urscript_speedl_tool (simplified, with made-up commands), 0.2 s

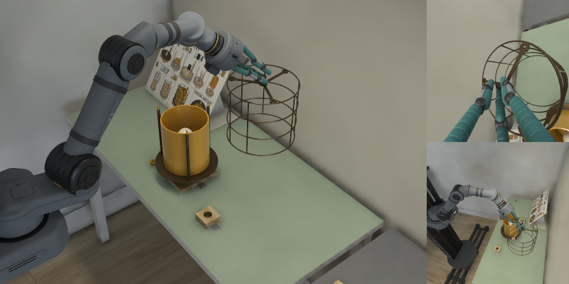R 144 866 1378, 71 65 26, -2 38 -92, 19. Base. Camera 1333, 0 63 78, 100 1 0

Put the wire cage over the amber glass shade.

speedl(in_tool([-0.087, -0.104, -0.193, -0.06, 0.04, 0.09]), a=5)
rq_move(236)
set_base([0.000, 0.000, 0.00])
